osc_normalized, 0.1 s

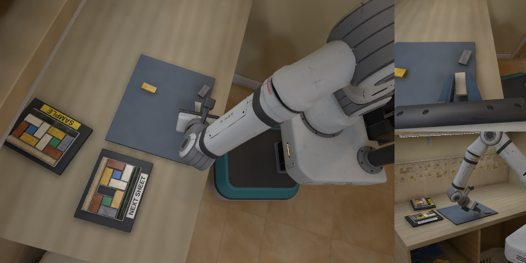R 475 4 48, -10 -77 -63, -99 14 -1, 20. Camera 592 313 733, -16 -32 -94, -99 1 16

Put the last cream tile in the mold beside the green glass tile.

[0.075, 0.077, 0.063, -0.006, 0.002, 0.116, 0.71]
